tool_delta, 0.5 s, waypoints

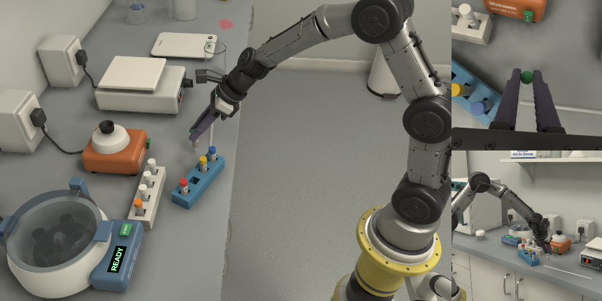R -77 627 727, -58 81 -1, -3 0 100, 17. Camera 693, 0 69 73, 100 0 0

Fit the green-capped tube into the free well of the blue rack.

R542500442500500500496
